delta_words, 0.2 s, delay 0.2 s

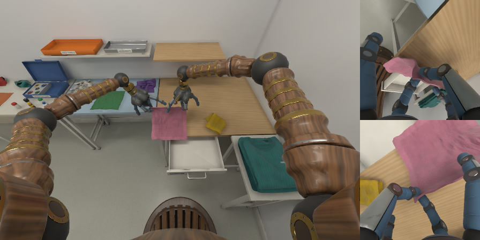R 24 713 664, 0 100 -1, -28 1 96, 0, tips 0 -12 175, 116 0 177, -2 8 173, -115 0 177. L -210 721 657, 46 89 1, -3 0 100, 0, tips 0 11 176, 116 0 177, 0 -9 175, -115 0 177. Base. Head 0 52. Camera 1660, 0 79 61, 100 0 0

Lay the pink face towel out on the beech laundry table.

R down 29 away 4 tipaway 1t500520486i500500499m502473479r500500500 L down 29 away 5 tipaway 1 open 1t500480485i500500500m500530477r500500500 B500500500 E500500
